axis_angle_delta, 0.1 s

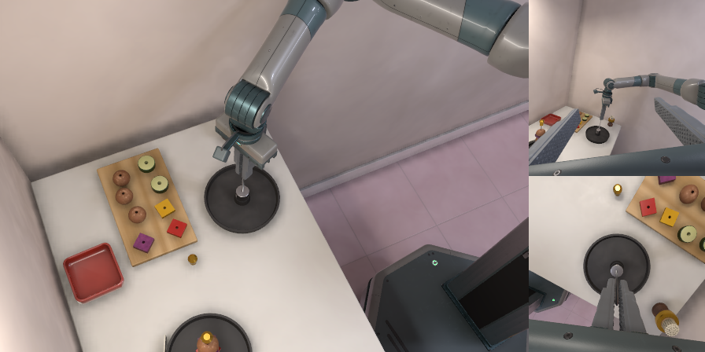R 537 -502 157, 0 0 -100, 30 -95 0, 8. L 429 95 524, 12 -99 -7, -91 -14 38, 128. Camera 859 -3 1285, -28 -37 -89, -86 50 6

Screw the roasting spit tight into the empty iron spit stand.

right position: 0.0 0.0 0.0; rotation: 0.21 0.08 -0.97 0.2; gripper: 0.0
left position: 0.0 0.0 0.0; rotation: -0.52 -0.84 -0.12 0.1
